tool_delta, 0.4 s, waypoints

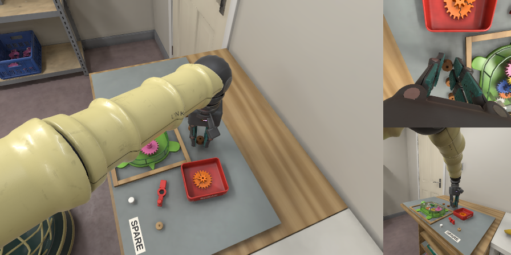R 61 538 355, 0 100 1, -100 0 7, 23. Camera 594, 5 81 58, 100 -6 0

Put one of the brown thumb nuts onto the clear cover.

R506527452500500438477
